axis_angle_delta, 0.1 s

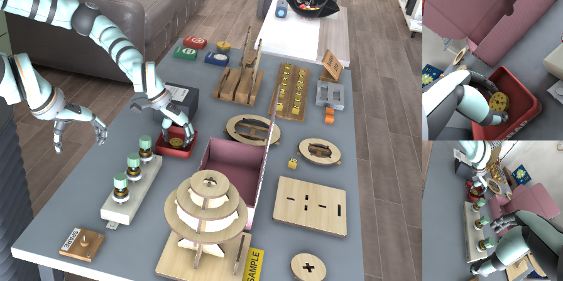R 402 -155 181, 0 0 -100, 86 50 0, 70, tips 13 -2 104, 20 81 105, 6 80 105. L 597 103 16, 0 0 -100, -98 20 0, 35, tips 12 -15 104, 20 -63 105, 5 -63 105. Camera 604 -873 732, 7 81 -58, 99 -2 10

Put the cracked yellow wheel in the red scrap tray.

right position: 0.0 0.0 0.0; gripper: 7.0; thumb: 0.0 0.0 0.0; index: 0.0 0.0 0.0; middle: 0.0 0.1 0.0
left position: 0.0 0.0 0.2; rotation: 0.33 0.02 0.94 1.0; gripper: 3.9; thumb: 0.0 0.1 0.0; index: 0.0 -0.2 0.0; middle: 0.0 -0.3 0.0
